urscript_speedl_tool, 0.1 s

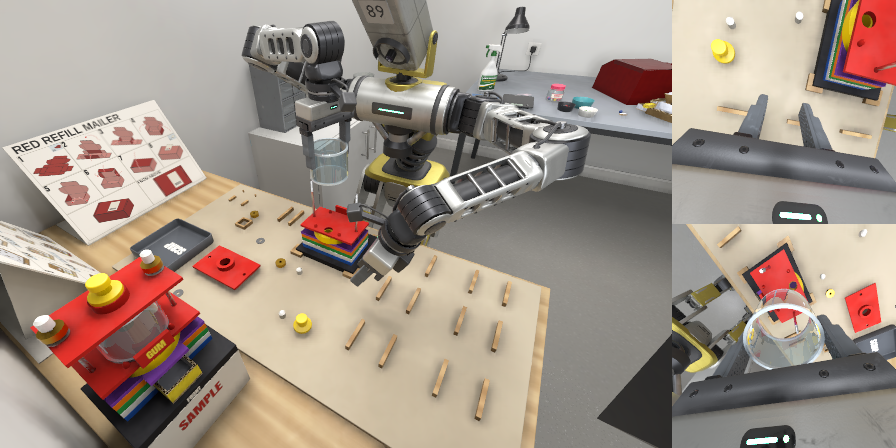R -26 300 614, 0 100 0, -74 0 -67, 84. L 41 466 435, -40 88 24, 52 0 85, 42. Base. Camera 1398, -2 62 78, 100 3 0

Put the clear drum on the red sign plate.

speedl(in_tool([0.012, 0.000, 0.252, 0.00, 0.00, 0.00]), a=5) # right
rq_move(68) # right
speedl(in_tool([0.000, 0.000, 0.000, 0.00, 0.00, 0.00]), a=5) # left
rq_move(157) # left
set_base([0.000, 0.000, 0.00])
